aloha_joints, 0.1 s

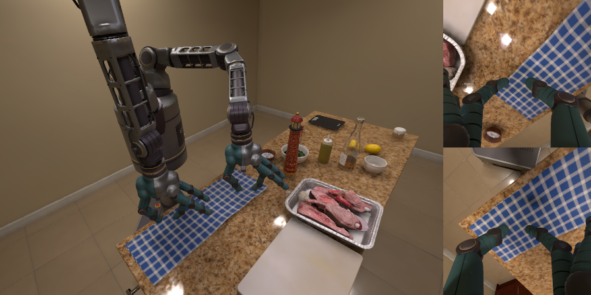R joints 55 25 -14 135 -39 4 -39, 198 -578 1000, -1 1 -100, 98 21 -1, 42, tips 0 -37 232, 37 164 206, 0 34 235, -37 164 207. L joints -18 92 52 76 -86 70 90, 529 -437 1012, 7 -5 -100, -99 7 -8, 43, tips 0 37 232, 37 -164 206, 0 -34 235, -37 -164 207. Torso joints 324. Camera 466 -1155 1679, -4 84 -53, 100 1 -6
[-0.323, 1.607, 0.903, 1.327, -1.494, 1.214, 1.565, 0.21, 0.000, 0.037, 0.232, 0.037, -0.164, 0.206, 0.000, -0.034, 0.235, -0.037, -0.164, 0.207, 0.959, 0.429, -0.236, 2.359, -0.684, 0.070, -0.689, 0.21, 0.000, -0.037, 0.232, 0.037, 0.164, 0.206, 0.000, 0.034, 0.235, -0.037, 0.164, 0.207, 0.324]

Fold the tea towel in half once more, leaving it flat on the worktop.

[-0.371, 1.635, 0.913, 1.260, -1.457, 1.242, 1.702, 0.21, 0.000, 0.037, 0.231, 0.037, -0.163, 0.207, 0.000, -0.035, 0.234, -0.037, -0.164, 0.207, 0.844, 0.447, -0.313, 2.398, -0.799, 0.043, -0.657, 0.21, 0.000, -0.037, 0.232, 0.037, 0.165, 0.206, 0.000, 0.034, 0.235, -0.037, 0.164, 0.207, 0.324]
